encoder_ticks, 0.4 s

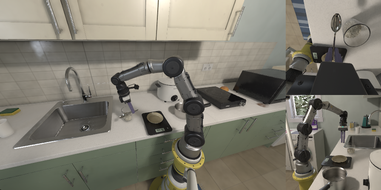R joints -10 14 12 88 -10 81 -32, 372 24 125, -21 -21 -96, 71 -70 0, 7. Camera 48 423 524, 46 -75 -48, -85 -52 0
1934,2207,2180,3050,1934,2966,1679,7

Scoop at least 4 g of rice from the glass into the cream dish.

1891,2284,2137,2951,1749,3134,1505,0
